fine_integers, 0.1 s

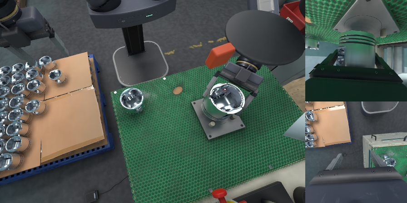R 485 -340 968, -1 0 -100, 0 100 0, 88. L 749 138 858, 52 -69 -51, 80 61 0, 105. Camera 848 -126 1279, -38 10 -92, 30 95 -2
48529,-33978,96788,-32,-31357,6,8798,74934,13758,85842,9550,19271,-5455,10482

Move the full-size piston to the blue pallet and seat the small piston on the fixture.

50705,-29256,97538,-28,-31446,2,7658,72863,11160,89567,9553,19200,-5494,9472
